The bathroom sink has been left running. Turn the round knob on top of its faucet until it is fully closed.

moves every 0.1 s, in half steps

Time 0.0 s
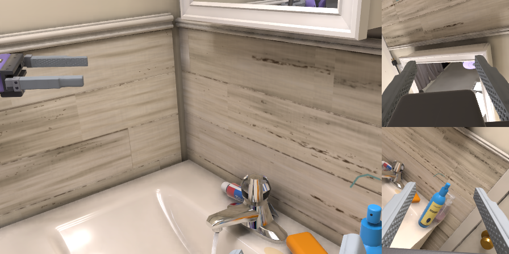C521 R517548312545507589583460462080e391512260 L453537424599507514488484598080e366510317

hold
L504502499501502504500
L512508498503506509500
L528518492507512519500
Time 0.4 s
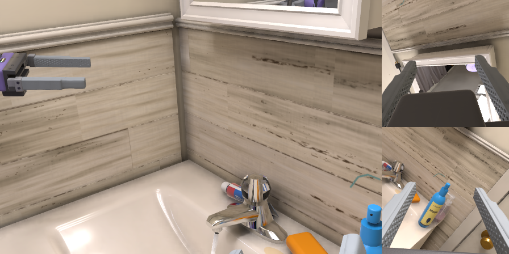C521 R517548312545507589583460461080e391512260 L455538424599511511491482598080e366510318

L544528489511520532500
L561538484517526545500
L575548478522532552500
L583556475526534553500
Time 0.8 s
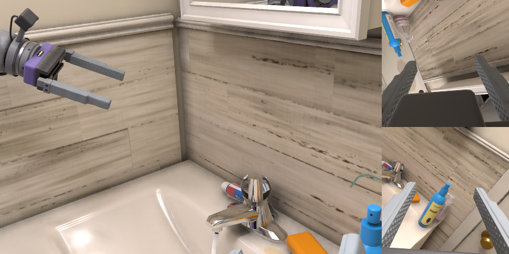C521 R517548312545507589583460461080e391512260 L469547420590543495519471594080e368510327

L587558476528536551500
L587560476532536550500
L587562476535536548500
L587562478535536546500
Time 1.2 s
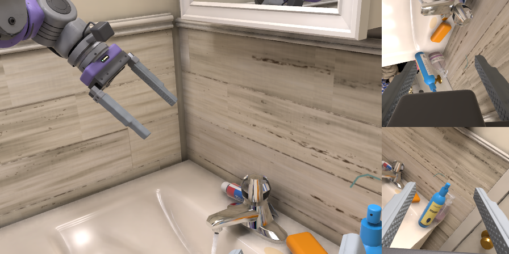C521 R517548312545507589583460461080e391512260 L488560415566575488555464575080e378513342

L586560480537538545500
L583560485540538543500
L581558489542536539500
L576556492544536538500
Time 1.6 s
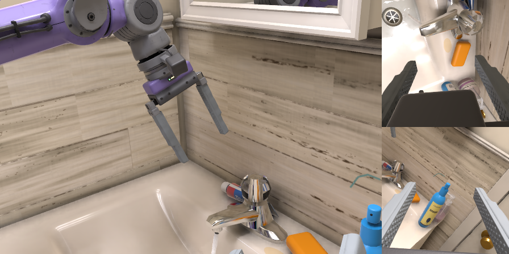C521 R517548312545507589583460461080e391512260 L504571412540591496580467549080e396522352

L572554496545538536500
L565552501547538534500
L560548508550538530500
L550542514550538529500
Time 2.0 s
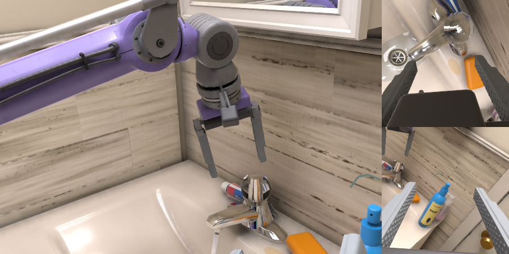C521 R517548312545507589583460461080e391512260 L519583413517595525598481509080e415536354

L541538519548536526500
L529530521545532522500
L519522521540528517500
L509514518529520511500
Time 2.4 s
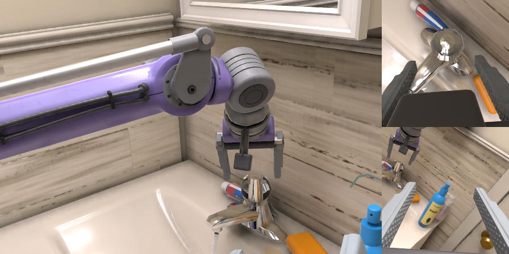C521 R517548312545507589583460461080e391512260 L525590417511586550599497483080e421540350

L504508513517512507500
L501504508510506504500
hold
hold
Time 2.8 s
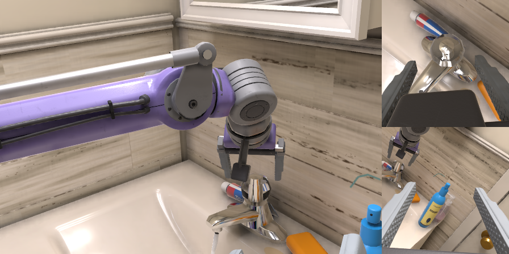C521 R517548312545507589583460461080e391512260 L525590418512583555598500479080e420539349

L500500500
L503508507
L506518513
L509530522
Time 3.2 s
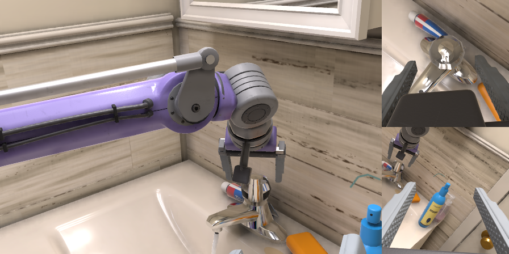C521 R517548312545507589583460461080e391512260 L526593420512583555598500479080e421540350

L508538528
L507540530
L508538526
L505530519
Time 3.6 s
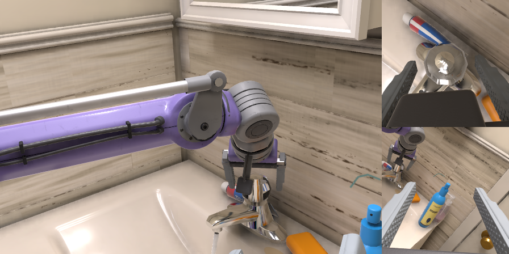C521 R517548312545507589583460461080e391512260 L528600425512583555598500479080e424545352

L502520512
L501508506
hold
hold
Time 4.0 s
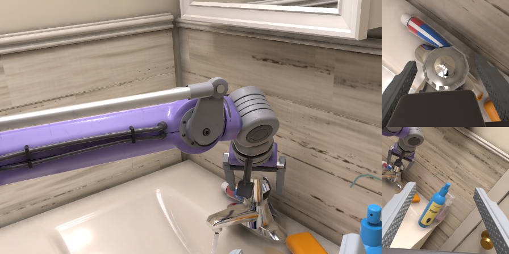C521 R517548312545507589583460461080e391512260 L528603427512583555598500479080e425546353

L500500500500500500460
L500500500500500500460
L500500500500500500460
L500500498500500500460
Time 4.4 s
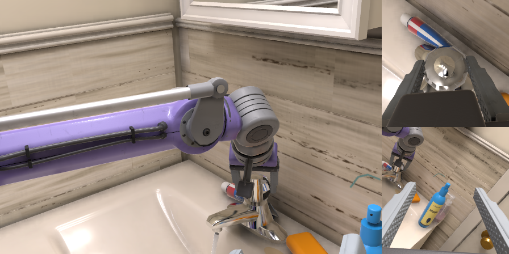C521 R517548312545507589583460461080e391512260 L528603427512583555598500479057e425546353

L500500500500500500460
L500500500500500500490
L500500500500502500490
L500500498500508500490
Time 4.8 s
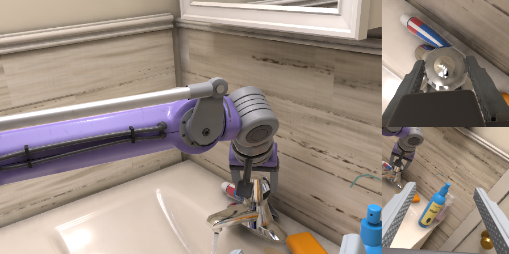C521 R517548312545507589583460461080e391512260 L528603427512583555598500478057e425546353

L500500498500516500500
L500500498500528500500
L502500498500538500500
L502500498500540500500
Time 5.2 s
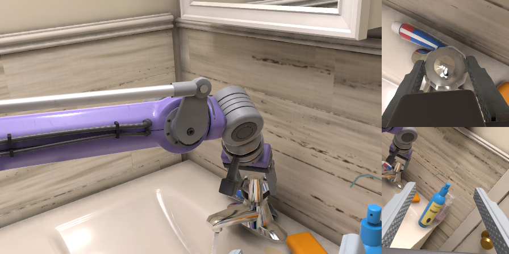C521 R517548312545507589583460462080e391512260 L529603427523583551591500459057e420541353

L502500498500540500500
L500500498500542500500
L500500498500542500500
L500500498500540500500
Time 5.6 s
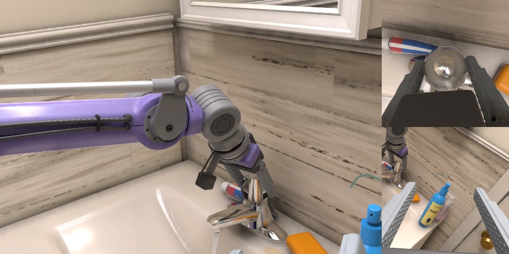C521 R517548312545507589583460462080e391512260 L529603427537583542575500434057e415536354

L500500498500540500500
L500500498500542500500
L500500498500542500500
L500500498500540500500
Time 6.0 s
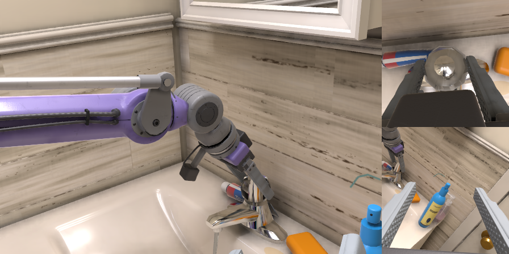C521 R517548312545507589583460462080e391512260 L529603426547583530553500415057e411534356

L500500498500540500500
L500500498500540500500
L498500498500542500500
L498500498500542500500
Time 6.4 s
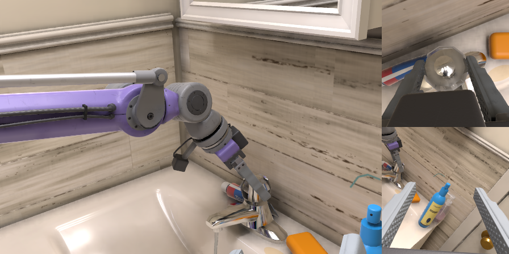C521 R517548312545507589583460462080e391512260 L530603426554583515527500404057e410534358

L498500498500540500500
L498500500500540500500
L498500500500542500500
L498500500500542502500
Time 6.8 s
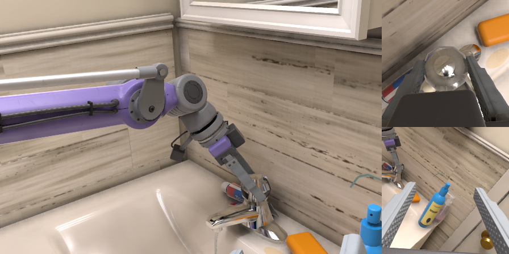C521 R517548312545507589583460462080e391512260 L530603425556583501502500400056e412538363

L498500500500540502500
L498500500500538500500
L498500500500534500500
L498500500500528500500
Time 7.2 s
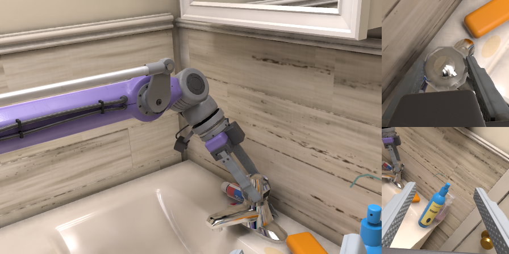C521 R517548312545507589583460461080e391512260 L530603425554583485474500404056e415545368

L498500502500524500500
L498500502500520500500
L496500501500514500500
L496500501500512500500
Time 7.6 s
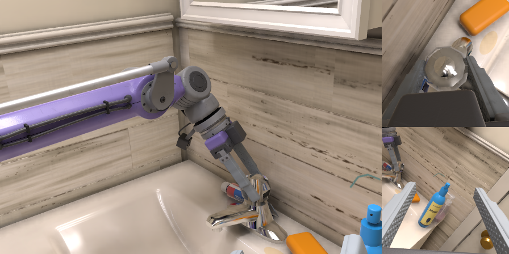C521 R517548312545507589583460461080e391512260 L530603425552583482467500406055e416549370

hold
hold
L496500501500510500521
hold
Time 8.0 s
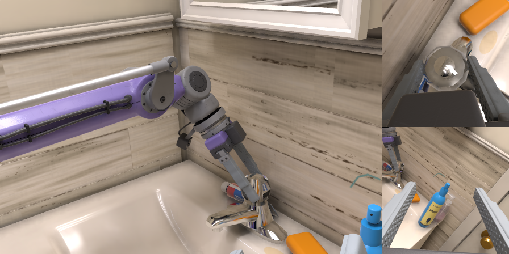C521 R517548312545507589583460461080e391512260 L530603425552583482466500406059e416549370

L498500502
hold
L496496501498504500504
L485486504
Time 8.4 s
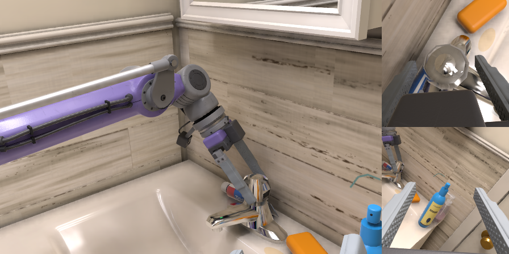C521 R517548312545507589583460461080e391512260 L529602425552583479463499407080e417551372

L465472506
L443456503
L426450494
L416452482
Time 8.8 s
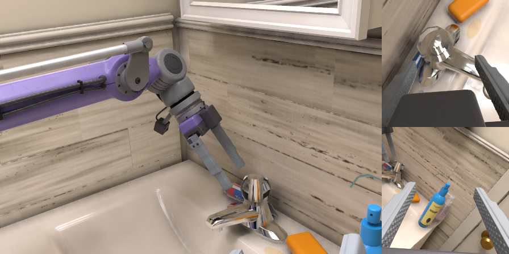C521 R517548312545507589583460461080e391512260 L516593425552583479462500407080e409540368

L415456472
L419464462500500500500
L433474463
L452484472
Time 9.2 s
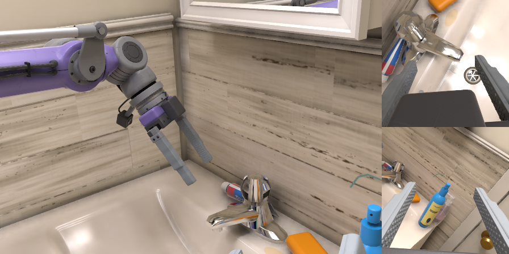C521 R517548312545507589583460462080e391512260 L500586417552583479463500407080e396524358

L474492486
L491498494
hold
hold
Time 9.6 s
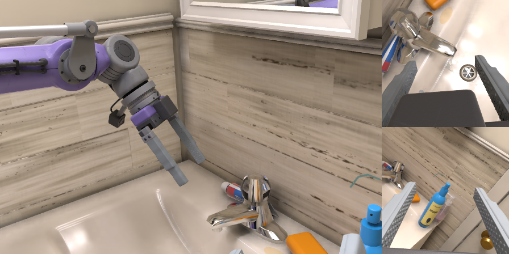C521 R517548312545507589583460462080e391512260 L498586416552583479462500407080e393522355

hold
hold
hold
hold
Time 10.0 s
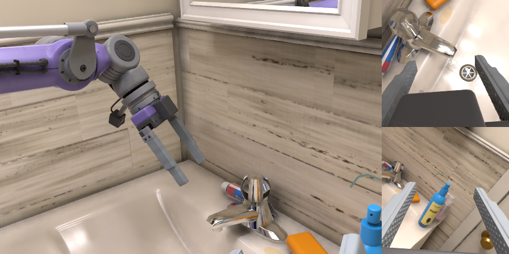C521 R517548312545507589583460461080e391512260 L498586416552583479462500407080e393522355

hold
hold
hold
hold
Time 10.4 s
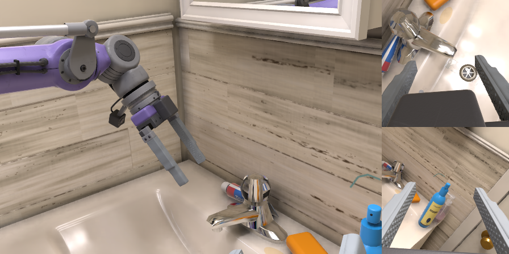C521 R517548312545507589583460461080e391512260 L498586416552583479462500407080e393522355

hold
hold
hold
hold
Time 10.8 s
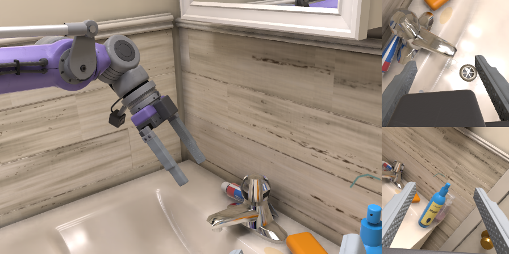C521 R517548312545507589583460461080e391512260 L498586416552583479462500407080e393522355

done
